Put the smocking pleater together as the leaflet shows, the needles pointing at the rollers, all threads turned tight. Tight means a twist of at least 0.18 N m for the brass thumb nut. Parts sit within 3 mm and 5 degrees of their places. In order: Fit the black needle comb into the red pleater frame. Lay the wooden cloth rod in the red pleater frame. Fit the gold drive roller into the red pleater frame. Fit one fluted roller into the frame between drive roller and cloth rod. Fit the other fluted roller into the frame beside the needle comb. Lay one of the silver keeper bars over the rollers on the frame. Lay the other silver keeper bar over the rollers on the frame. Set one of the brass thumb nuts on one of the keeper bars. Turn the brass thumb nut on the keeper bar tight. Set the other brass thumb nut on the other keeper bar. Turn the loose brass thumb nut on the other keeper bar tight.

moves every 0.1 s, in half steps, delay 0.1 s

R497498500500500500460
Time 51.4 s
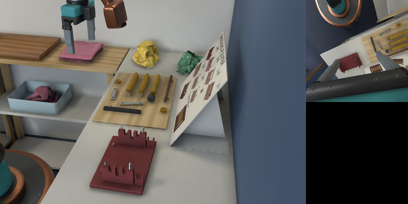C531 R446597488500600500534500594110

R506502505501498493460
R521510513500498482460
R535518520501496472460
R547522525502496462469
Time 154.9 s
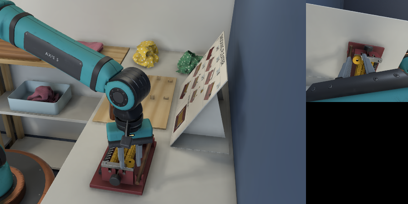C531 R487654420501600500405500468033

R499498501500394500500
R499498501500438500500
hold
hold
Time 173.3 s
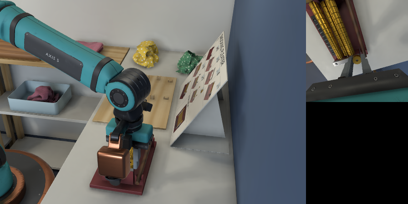C531 R486654420500600500593500463023

R499496499500632500500
R499496499500632500500
R499496499500632500500
R499496499500624500500
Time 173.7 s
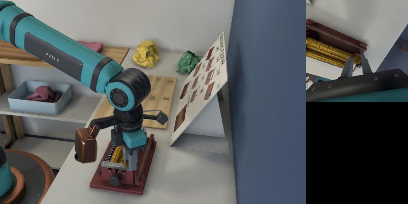C531 R487654420500600500535500406023

R499496499500584500500
R497496500500540500500
hold
hold
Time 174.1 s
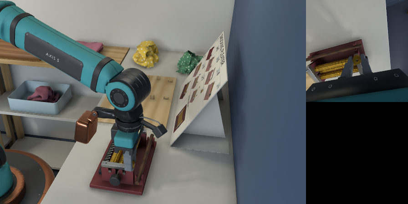C531 R487654420500600500477500403023

hold
R497496500500500500510
hold
hold
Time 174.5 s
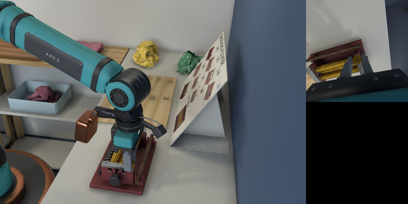C531 R486654420500600500476500403033

hold
R500498500500476500500
R499498501500434500500
R499498501500398500500
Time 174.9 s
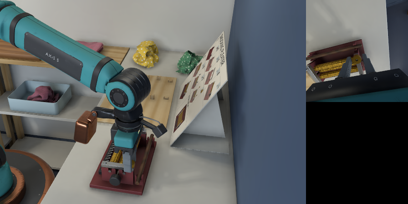C531 R487654420500600500485500401033

R499498501500380500500
R499498501500376500500
R499498501500376500500
R497498500499378499500
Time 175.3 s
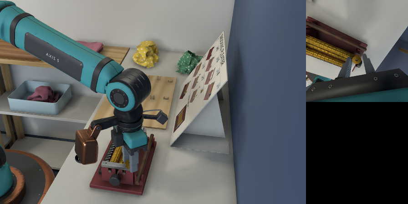C531 R487654420500600501556500417033

R497498500499378499500
R499498501499378499500
R499498501500378500500
R499498501500378500500
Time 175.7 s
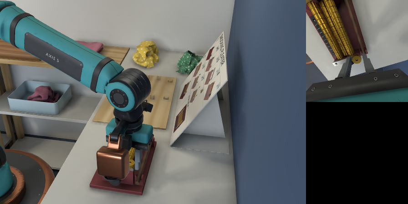C531 R487654420500600500598500481033

R497496500499378499500
R499496501499376499500
R499496501499376499500
R499498501500378500500
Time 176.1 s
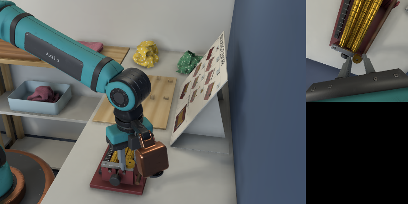C531 R486654420500600500583500556033

R499498501500378500500
R499498501500402500500
R499498501501442499500
hold
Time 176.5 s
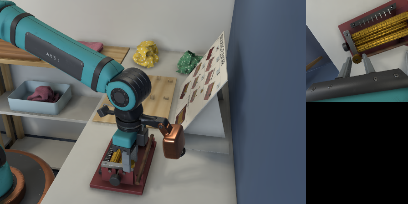C531 R487654420500600499528501596033

hold
hold
R497498500500500500467
hold
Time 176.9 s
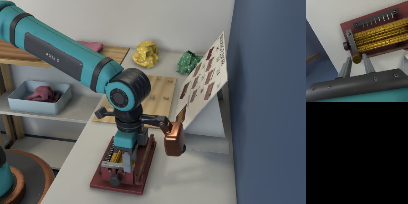C531 R487654420500600500523500597033

hold
hold
R499498501500508500500
R499498501500542500500
R497498500500582500500
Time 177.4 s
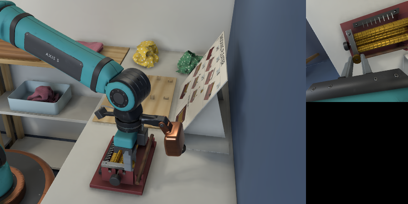C531 R487654420500600500524500597023

R499498499500610500500
R497498500500618500500
R499498501500618500500
R499498501500618500500
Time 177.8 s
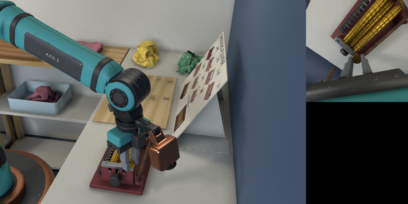C531 R486654420500600500575500566023

R499498501500618500500
R499498501500618500500
R500498500500618500500
R500498500500616500500
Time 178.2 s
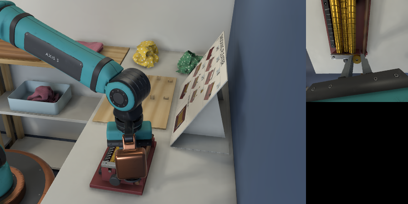C531 R486654420500600500600500497023

R500498500500606500500
R500498500500594500500
R500498500500574500500
R500498500500556500500
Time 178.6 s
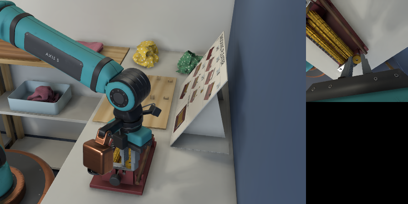C531 R486654420500600500576500435023

R500498500500532500500
hold
hold
hold
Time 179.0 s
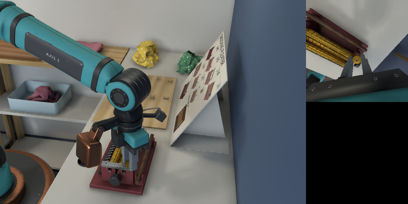C531 R486654420500600500558500419023

R500498500500504500513
hold
hold
hold
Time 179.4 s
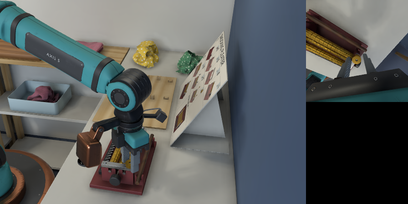C531 R487654420499600500557500418036

hold
hold
R498466506500498497500
R497438516500494494500
R494428546498484487500
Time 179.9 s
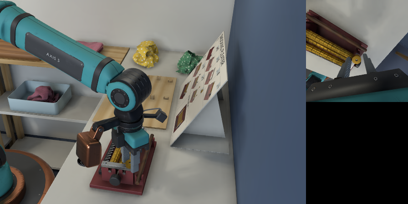C531 R487652420500600500557500418036

R492446576497474482500
R489468597494466476500
R488486601493464475500
R488496604491464474500
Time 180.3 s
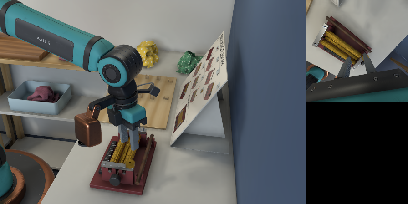C531 R485643434512599498569490429036

R490498606491464474500
R488498604490464472500
R488498604488464474500
R487498606487464475500
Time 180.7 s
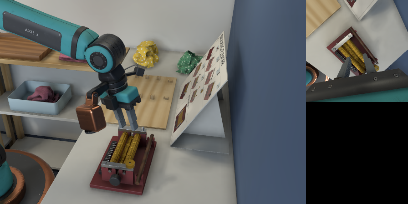C531 R484643450526596497580476445036

R487500609486464477500
R486500613486462480500
R483500619486462482500
R482502626488460487500
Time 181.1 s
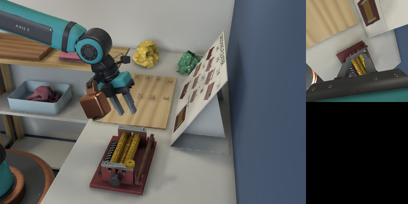C531 R482643470541591496586460467036

R480504629488458489500
R480506632490456494500
R477506632491456498500
R477510632490456505500
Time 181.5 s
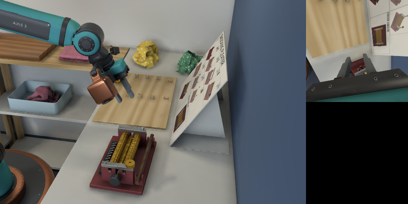C531 R479644493548588500588452493036

R476510630489458509500
R475512625487460515500
R475512619487460518500
R474514614484462521500
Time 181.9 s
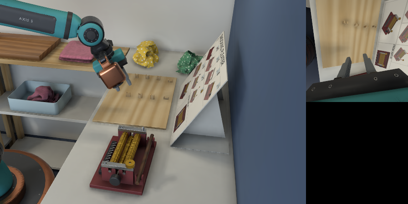C531 R475646516543590505588457520036

R476512609486462522500
R475512606486464525500
R477512605489464525500
R475512604489464525500
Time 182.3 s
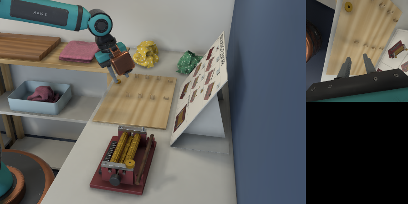C531 R471648536529595504585472544036

R475512604490464526500
R474512602490464526500
R475518601492464527500
R477530589494468524500
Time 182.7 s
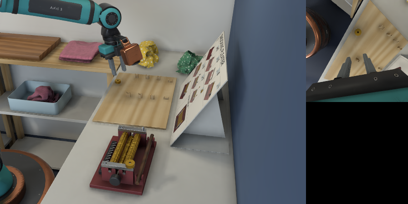C531 R467651555513599502576489564036

R482544572496474520500
R487550545499484513500
R493546520500492506500
R496530504
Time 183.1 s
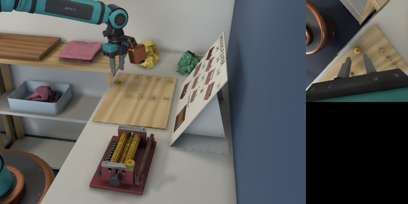C531 R464658569501600499565500576036

R497514500
hold
hold
R499498499
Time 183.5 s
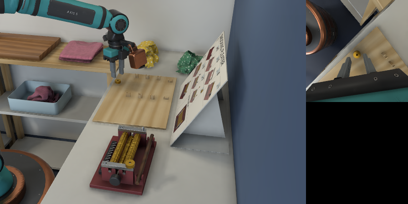C531 R463662570500600500564500577036

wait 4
R497496497
hold
hold
R499498499
hold
hold
R499516499
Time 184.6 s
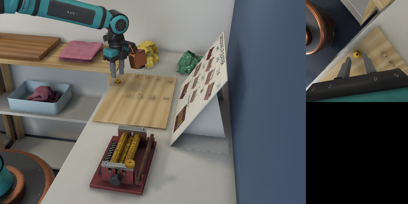C531 R463662570500600500564500577036

R499534499
R499544499
R499536499
R497520500
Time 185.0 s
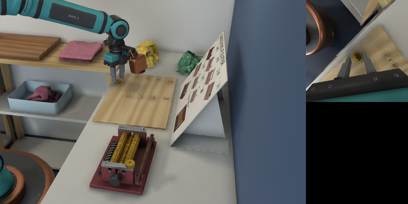C531 R464668570500600500564500577036

hold
hold
R499498499
hold
R499498499500500500464
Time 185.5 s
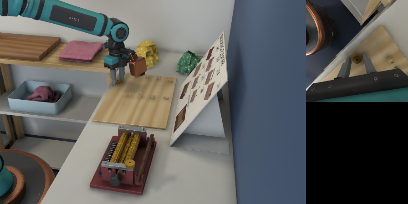C531 R464671570500600500564500577036

hold
hold
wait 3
R499466499
R500432494501498499500
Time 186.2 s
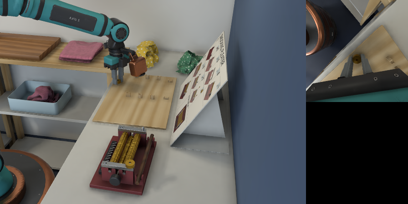C531 R464671570500600500564500577024

R504404480502490494500
R512402462503480487500
R519424445504472480500
R524446433503466476500
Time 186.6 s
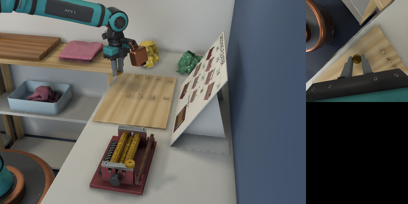C531 R465657567503600501559497580024

R525470429503464473500
R525480429501464472500
R524484428498466472500
R525484429498466472500
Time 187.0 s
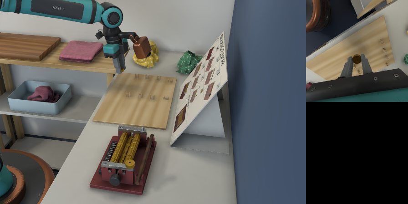C531 R469650555518598505539488591024

R524484428495466472500
R525486426495464472500
R524486425491464474500
R525486423488464474500
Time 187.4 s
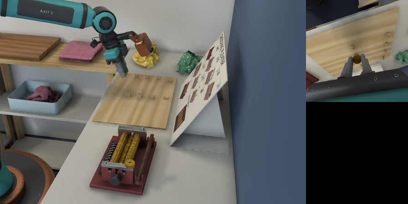C531 R474647542533594509515485598024

R525484421486466477500
R525486418483466480500
R523486416481466483500
R523488416476464484500
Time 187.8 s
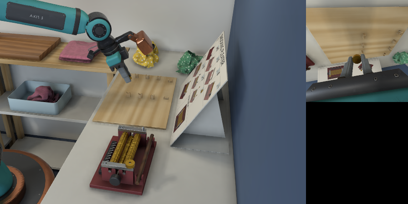C531 R479645527544589511491493599024

R522488415474466490500
R522490415473466497500
R520492417473466503500
R520494417475464507500
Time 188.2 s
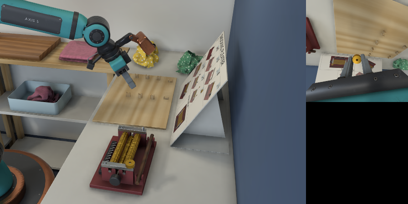C531 R483643512548588508469509595024

R519494418477464511500
R518496420478466516500
R515496423480466520500
R514496424481466521500
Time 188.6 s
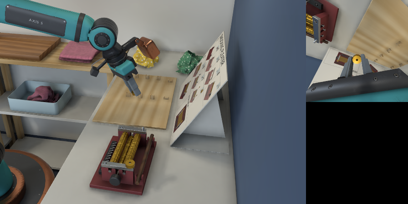C531 R487643497540591505447519583024

R512496426484464524500
R512498426487466523500
R514498427489466525500
R513496428489466525500
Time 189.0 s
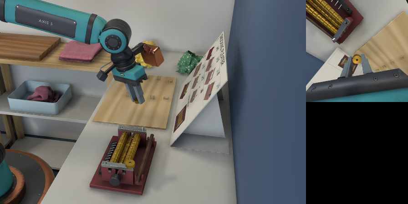C531 R490643483526596503428518567024

R513498428490464526500
R511502430492464525500
R510508434494468524500
R509516444496474520500
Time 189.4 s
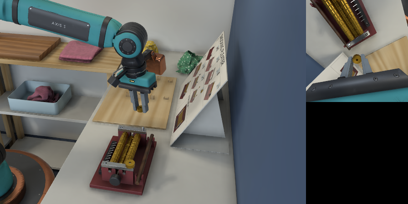C531 R492643470511599501412509547024

R506526463498482514500
R502532480498490509500
R499524492
R499512499
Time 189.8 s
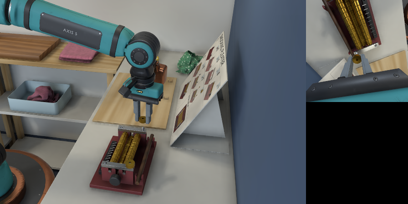C531 R494647462500600500406500535024

R497504500
R497500500
hold
hold
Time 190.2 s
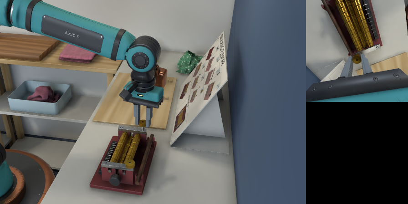C531 R494649462500600500406500535024

R499500501501498499500
R499504501
R499510501
R500512500
R500514500
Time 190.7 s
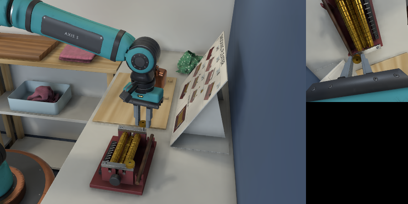C531 R494650462500600500406500534024

R499512499
R497508500
hold
hold
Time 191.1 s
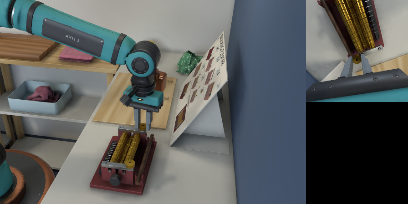C531 R494653462500600500406500534024

R499500499500544500500
R499500499500588500500
R499500499500620500500
R500500500500624500500
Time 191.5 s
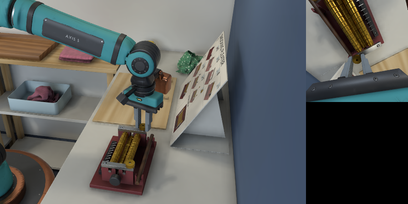C531 R494653462500600501417500555024

R500500500499626499500
R500500500500626500500
R500500500500626500500
R500500500500624500500
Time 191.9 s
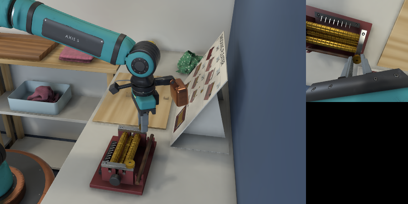C531 R494653462500600501481499598023

R500500500500624500500
R500500500500626500500
R500500500500626500500
R500500500500626500500
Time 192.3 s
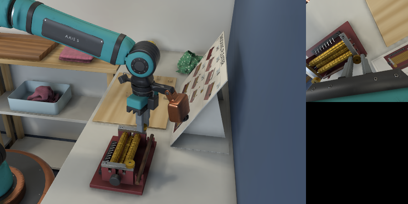C531 R494653462500600501557499582023

R500500500500626500500
R499500499500626500500
R499500499500626500500
R499500499501624501500
